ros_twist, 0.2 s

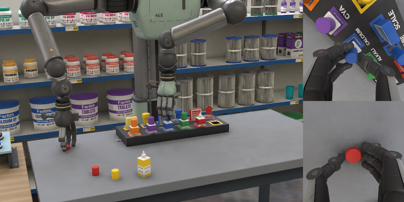R 270 -519 18, 1 -1 -100, -92 39 -1, 34, tips 0 -27 145, 23 24 147, 0 25 147, -23 24 147. L 306 -95 102, 1 -1 -100, -73 69 -1, 17, tips 0 15 144, 23 -8 144, 0 -20 147, -23 -8 144. Base. Camera 1908 -710 608, -92 31 -25, 33 94 -3

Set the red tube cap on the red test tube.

right_twist: {linear: {x: 0.000, y: 0.000, z: 0.000}, angular: {x: 0.00, y: 0.00, z: 0.00}}
right_gripper: {position: 0.016}
right_thumb: {thumb_x: 0.000, thumb_y: 0.007, thumb_z: -0.005}
right_index: {index_x: 0.000, index_y: 0.007, index_z: -0.005}
right_middle: {middle_x: 0.000, middle_y: 0.003, middle_z: -0.005}
right_ring: {ring_x: 0.000, ring_y: 0.000, ring_z: -0.005}
left_twist: {linear: {x: -0.002, y: 0.007, z: -0.001}, angular: {x: 0.00, y: -0.01, z: -1.37}}
left_gripper: {position: 0.002}
left_thumb: {thumb_x: 0.000, thumb_y: 0.014, thumb_z: 0.013}
left_index: {index_x: 0.000, index_y: 0.000, index_z: 0.000}
left_middle: {middle_x: 0.000, middle_y: 0.003, middle_z: 0.001}
left_ring: {ring_x: 0.000, ring_y: 0.000, ring_z: 0.000}
cmd_vel: {linear: {x: 0.000, y: 0.000}, angular: {z: 0.00}}
